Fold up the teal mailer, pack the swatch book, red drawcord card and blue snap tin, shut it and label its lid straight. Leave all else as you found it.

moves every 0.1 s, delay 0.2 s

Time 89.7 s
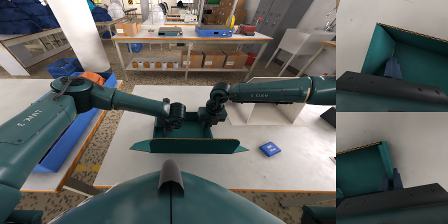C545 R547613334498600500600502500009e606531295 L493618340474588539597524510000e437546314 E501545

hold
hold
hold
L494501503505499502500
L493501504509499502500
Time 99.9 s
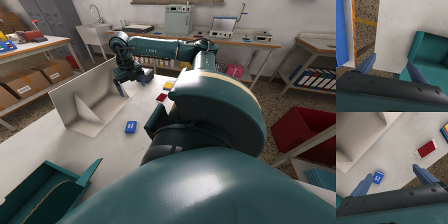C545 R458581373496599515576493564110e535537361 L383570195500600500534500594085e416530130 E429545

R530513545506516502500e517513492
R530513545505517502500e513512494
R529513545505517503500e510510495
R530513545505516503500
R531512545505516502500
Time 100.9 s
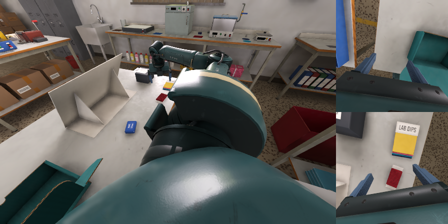C545 R490595420503595532600494507110e547545356 L383570195500600500534500594085e416530130 E429545

R530512544505517503500
R527511541505516503500
R517507527504510501500
hold
hold
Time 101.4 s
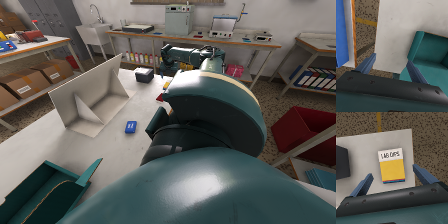C545 R506602443509592538597499477110e540541359 L383570195500600500534500594085e416530130 E429545

hold
R499500500
hold
R498511501
R495530504500502500500
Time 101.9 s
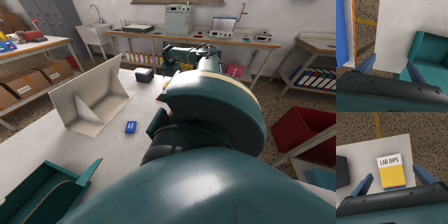C545 R507603446511591539597500474110e538540360 L383570195500600500534500594085e416530130 E429545

R495540504
R496535503
R499522500
R500509500
hold
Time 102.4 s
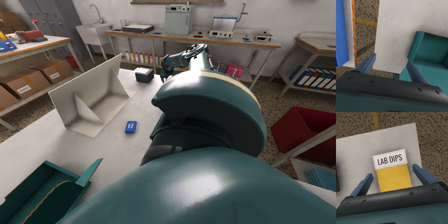C545 R505617447512591539596499472110e530540362 L383570195500600500534500594085e416530130 E429545

hold
hold
hold
R500500500500500500473
hold
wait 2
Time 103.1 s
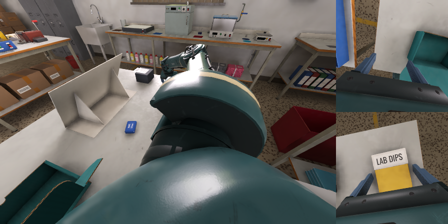C545 R505619447512591539596500472100e528540363 L383570195500600500534500594085e416530130 E429545

hold
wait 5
E507500
E526500
E556500
E589500
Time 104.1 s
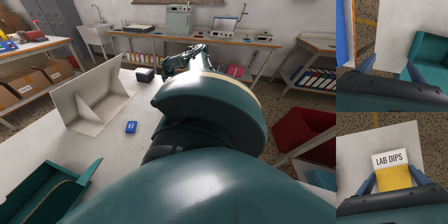C545 R508619447512591539596500471091e530540362 L383570197500600500535500594085e415530131 E430545

E619500
E641500
E654500
E656500
R499500500 E648500
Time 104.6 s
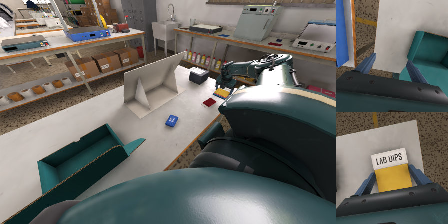C545 R617619413530591527568500426091e593540329 L382570261500600500578500563085e376530188 E461545

E629500
E602500
E567500
hold
hold
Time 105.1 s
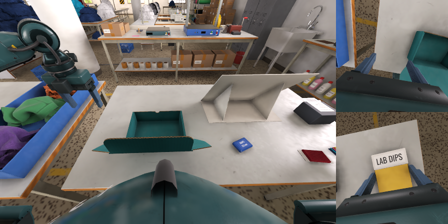C545 R707619295540591501504500400091e635540246 L430570331500600500600500498085e379530279 E501545

hold
hold
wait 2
R500496500
R500477500
R498457500
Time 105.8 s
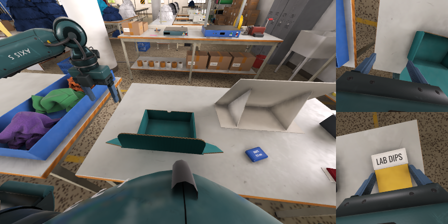C545 R712619277540591498496500400091e636540235 L439570336500600500599500489085e383530289 E506545

R491448502501499500500
R481452505500497500500
R467467510500493500500
R454482513500490500500e496504472 Le500500499
R447493515500489500500e496504475
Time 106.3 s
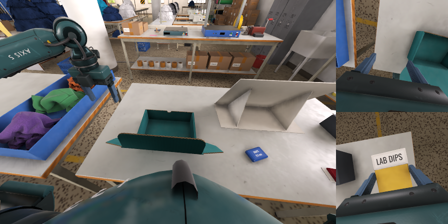C545 R706597279541591500499500400091e635540223 L439570336500600500599500489085e383530289 E506545

R445498516499489501500
R444501516499488501500
R444502516500488501500
R444502516500488501500
R443501516500489501500
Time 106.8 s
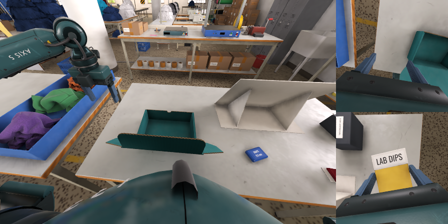C545 R679594286541591508519500402091e633543211 L439570336500600500599500489085e383531289 E506545

R443501516500489501500e500501501
R443502516500488501500e501502505
R443502516499488501500
R443501516499488501500
R443501516500488501500
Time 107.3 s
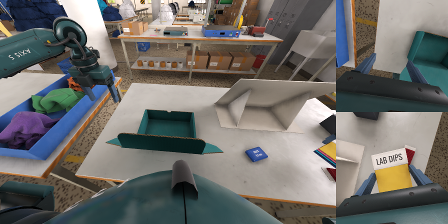C545 R650594295538591516539500408091e633543210 L439570336500600500599500489085e383531289 E506545

R444501515500488501500
R444501515500488501500
R444500516500489501500
R444500516500489501500
R444500515500488500500
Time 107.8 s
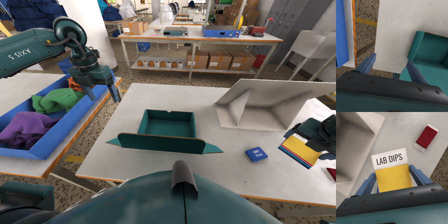C545 R621594302534591524557500418091e635540220 L439570336500600500599500489085e383531289 E506545

R444500515500488500500e497489547 Le500501500
R445500515500489501500e493487550
R445500516500489501500 Le499499499
R444501515500488500500
R444500515500488500500
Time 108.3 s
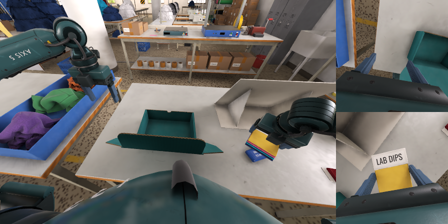C545 R592594310528591530573500431091e634535244 L439570336500600500599500489085e383531289 E506545

R444500514500488501500
R444499515500489501500
R444500515500489501500
R444500515500488500500e462496546
R444500514500488500500e459496542
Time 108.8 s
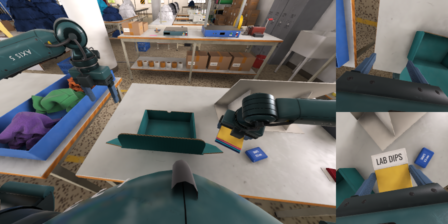C545 R563595318522591535585500448091e623531272 L439570336500600500599500489085e383531289 E506545

R444499515501489501500e458498537
R444500515500489501500e457499533
R445500514500488501500e457499528
R444499514500488500500
R444500514501488500500
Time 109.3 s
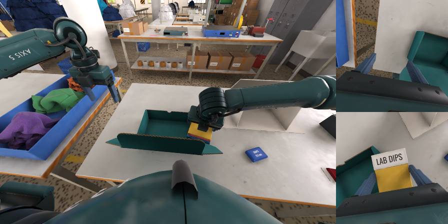C545 R533595326514592538594499467091e601530294 L439570336500600500599500489085e383531289 E506545

R444500514501489501500
R445500514500489501500
R449499514500489500500
R467500509
R488500503501497501500
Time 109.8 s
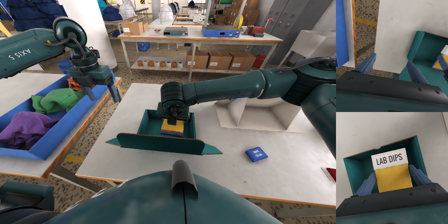C545 R504595333506592540599500487091e577531305 L439570336500600500599500489085e383531289 E506545

hold
hold
hold
hold
R502518499500501500500
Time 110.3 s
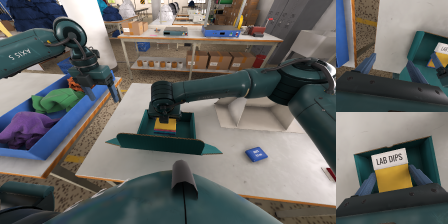C545 R499595334503591541600500491091e571532306 L439570336500600500599500489085e383531289 E506545

R503537498500502500500e498515501
R502547498e495522502 Le500499500
R501544499
R501534499
R501525499
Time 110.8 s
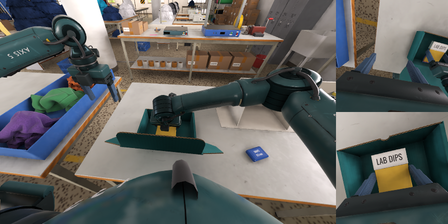C545 R499609334504591540599500489091e570538306 L439570336500600500599500489085e383531289 E506545

R500511500
R500504500
hold
hold
R500503500500500501510
hold
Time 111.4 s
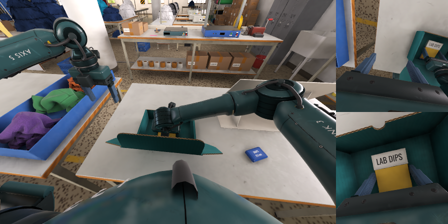C545 R500618334505591541599500489091e568544307 L439570337500600500599500489085e383531289 E506545

hold
hold
hold
hold
R500487500
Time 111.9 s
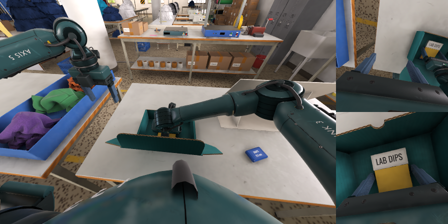C545 R500618334504591540599500489101e568544307 L439570336500600500599500489085e383531289 E506545

R500465500
R502449500
R505445499500501500500e509468498
R518457495499505501500e519473495
R536477489498509502500
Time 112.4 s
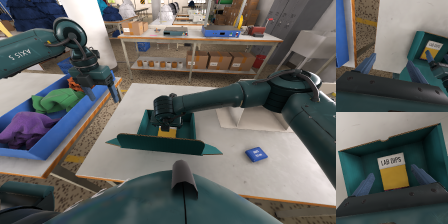C545 R500603333504591541599500489101e571538307 L439570336500600500599500489085e383531289 E506545

R550494485497512503500
R555502484497513503500
R554504484497514503500
R555505483496514503500e547502474
R555504483496514502500e547500470
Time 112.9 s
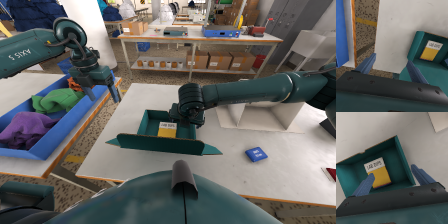C545 R524595326507593536595505469101e594532298 L439570336500600500599500489085e383531289 E506545

R555504483497514502500e547501465
R554504483497514503500e545503460
R554503484497513503500
R555503484497513503500
R555504483497513502500
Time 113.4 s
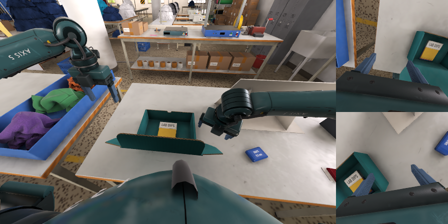C545 R550597318509595529585508448101e614532284 L439570336500600500599500489085e383531289 E506545

R554504483497513502500
R554503483497514502500
R554503483497514503500
R554503483497513503500
R554504483497513503500
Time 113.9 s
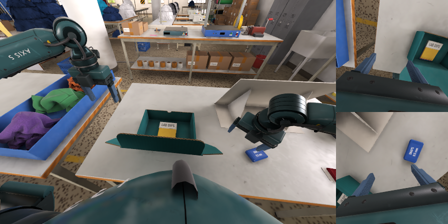C545 R578598310510597522570509429101e631536256 L439570336500600500599500489085e383531289 E506545

R555504483497514502500
R554503483497514502500
R554503483497513503500
R554503483497513503500
R554503483497514503500e495504471
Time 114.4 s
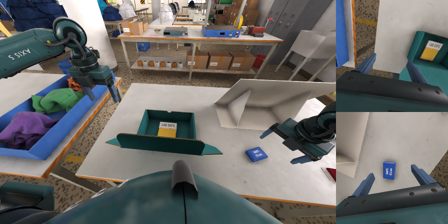C545 R606600301509598515550508414101e636539228 L439570336500600500599500489085e383531289 E506545

R553503483497514502500e495505477
R553503483497513502500e496506482
R553503482497513503500
R553503482497513503500
R553503483497513502500
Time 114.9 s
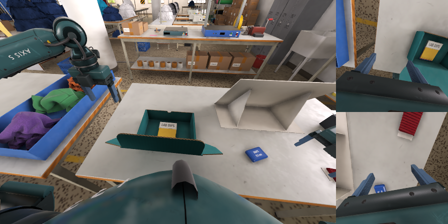C545 R635602292506600508528506404101e634541214 L439570336500600500599500489085e383531289 E506545

R554503483497514502500
R553503483497514502500
R553503483497513503500
R541502487498510502500
R520501494
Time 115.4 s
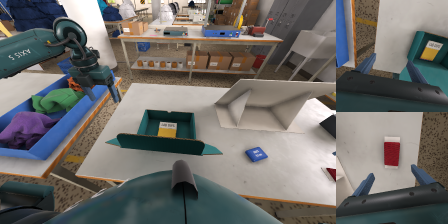C545 R663603283501600502503502400101e634540212 L439570336500600500599500489085e383531289 E506545

R504500499
hold
hold
R497511505500510500475
R494522508500518500500
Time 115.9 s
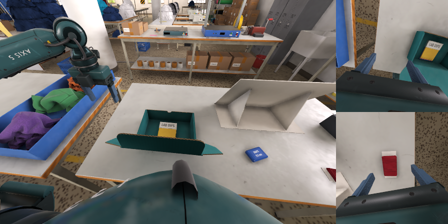C545 R671604281500600500497500400101e634540215 L439570336500600500599500489085e383531289 E506545

R495529507500514500500
R498529503
R500525500500501500500
R500520499
R500511500
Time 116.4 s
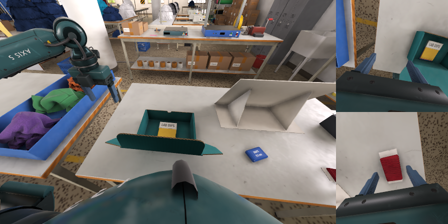C545 R669616283500600500479500402076e635540219 L439570336500600500599500489085e383531289 E506545

hold
R500500500
hold
R500500500500500500467
hold
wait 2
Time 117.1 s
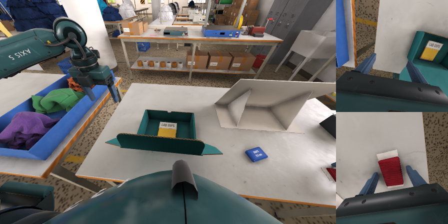C545 R669620283500600500479500402072e635540221 L439570336500600500599500489085e383531289 E506545

hold
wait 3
R500499500500500500490
hold
hold
hold
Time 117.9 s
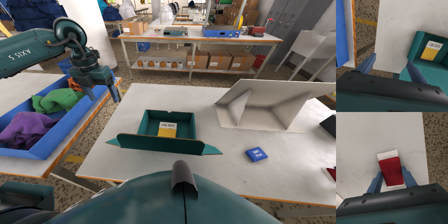C545 R669620283500600500479500402051e635540221 L439570336500600500599500489085e383531289 E506545

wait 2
R500478500
R498456501e497501487
R492447503500498500500e497503488
R483452505500495500500
R469466510499491500500
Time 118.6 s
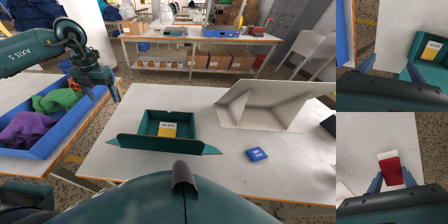C545 R668605284500600501480501402051e635540217 L439570336500600500599500489085e383531289 E506545

R456481513499488500500
R448492516500486501500
R447498516500485501500
R447501516500485501500
R447501517500485501500
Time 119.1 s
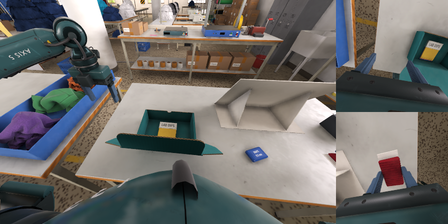C545 R646595290501600500502500400051e634540215 L439570336500600500599500489085e383531289 E506545

R447500517500485501500
R447500517500485501500
R447500516500485500500
R447500516500485500500
R447500516500485501500
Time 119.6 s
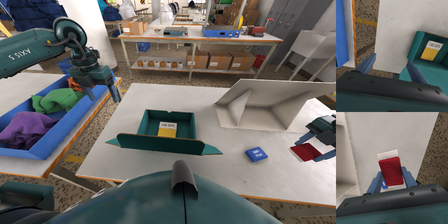C545 R621595297500600500526500403051e635539222 L439570336500600500599500489085e383531289 E506545

R447500516500485501500e498493537 Le500500499
R447500516500485501500
R448499517501485500500
R447501516500485500500
R447500516500485501500
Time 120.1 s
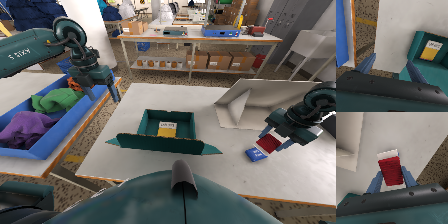C545 R593595306500600500551500414051e635536241 L439570336500600500599500489085e383531289 E506545

R447500516500485501500e482493548
R447500515500485501500e478493548
R447500516500485500500e474495548
R447500516500485500500e469496547
R447501516500485500500e466496544
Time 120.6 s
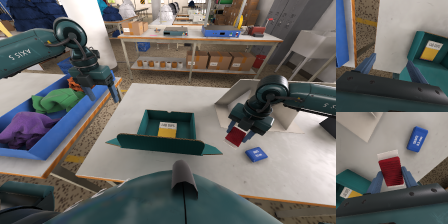C545 R563596314500600500575500433051e624533271 L439570336500600500599500489085e383531289 E506545

R447500516501485501500
R448499515501485501500
R448500515500486501500
R447500516500486500500
R447500516501485500500
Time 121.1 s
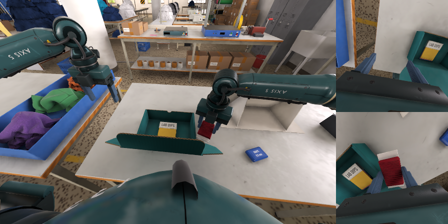C545 R535595322500600500590500456051e603532293 L439570336500600500599500489085e383531289 E506545

R447500516501485500500
R448500516500485501500
R448500516500485501500
R452500514501486501500
R469500509501491500500
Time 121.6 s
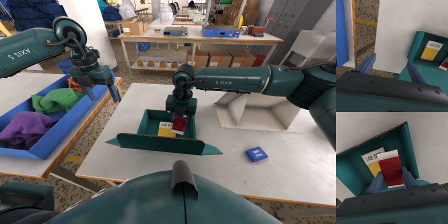C545 R510595330500600499598500479051e583533303 L439570336500600500599500489085e383531289 E506545

hold
hold
hold
hold
R500500500
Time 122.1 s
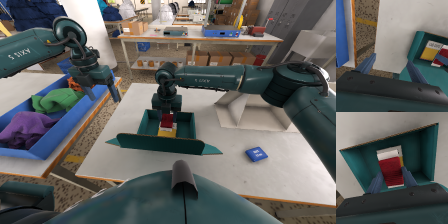C545 R500595333500600500599500489051e569534307 L439570336500600500599500489085e383531289 E506545

R500508500
R500524500
R500536500
R500540500
R500533500
R500523499
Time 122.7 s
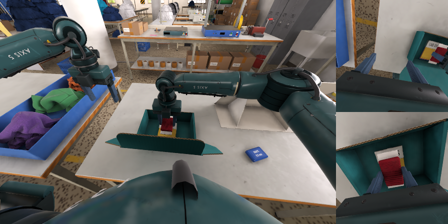C545 R500606333500600500599500489051e569540307 L439570336500600500599500489085e383531289 E506545

R500512500
R500505500
R500501500
hold
hold
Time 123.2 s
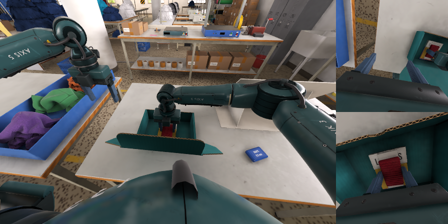C545 R500614333500600500599500489051e568544307 L439570336500600500599500489085e383531289 E506545

R500501500500500500540
R500501500500500500540
R500501500500500500540
R500500500500500500537
hold
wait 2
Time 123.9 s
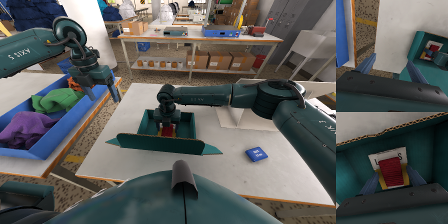C545 R500615333500600500599500489080e568544307 L439570336500600500599500489085e383531289 E506545

hold
hold
hold
R500489500
R500468500e503480500 Le500500500
R504454499e508472499
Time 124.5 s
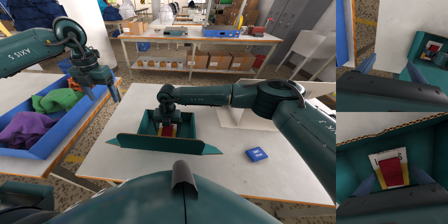C545 R500613333500600500599500489099e568543307 L439570336500600500599500489085e383531289 E506545

R511453497500499500500
R524468493500497500500
R537487489499496500500
R547500486499495500500
R550504485499494500500
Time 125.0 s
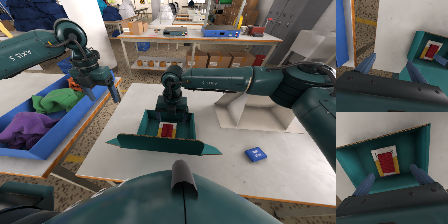C545 R507596331500600501600500492099e575534306 L439571336500600500599500489085e383531289 E506545

R550505485500494500500
R550505485500495500500
R550505484499495499500
R550505484499495499500
R550505485500495500500
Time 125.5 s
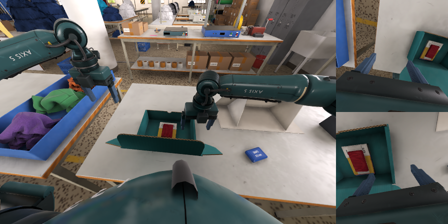C545 R533598323499600501600501502099e599534296 L439571336500600500599500489085e383531289 E506545

R550505485500494500500
R550505485499494499500e534499461
R550504485499495499500
R550504485500495500500
R550504485500495500500
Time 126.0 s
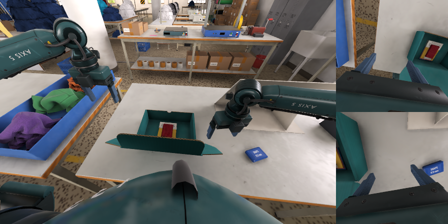C545 R561600314500600500599500513099e623534273 L439570336500600500599500489085e383531289 E506545

R550505484499495499500
R550505485499494499500
R550505485500494499500
R550504485500495500500
R539503488500496500500
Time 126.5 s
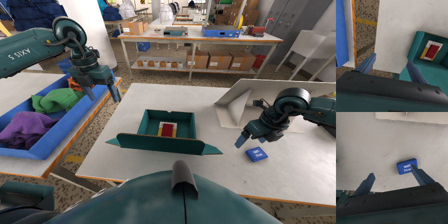C545 R585602307500600500598500522099e632537253 L439570336500600500599500489085e383531289 E506545

R519502494
hold
R500500500
hold
R500500500
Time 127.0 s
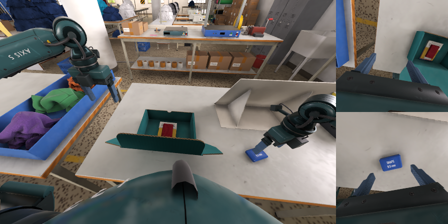C545 R597603303500600500596500526099e635538239 L439570336500600500599500489085e383531289 E506545

R499511502500496500500
R498531504500489500500
R498541503500488499500e498505514
R499536501500493499500e498503512
R500522501
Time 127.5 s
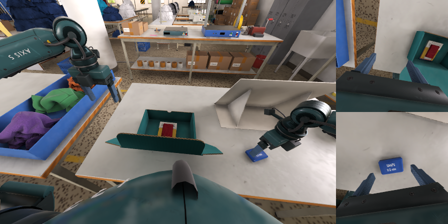C545 R597612304500600500594500535099e635539241 L439570336500600500599500489085e383531289 E506545

R500509500
hold
hold
hold
hold
hold
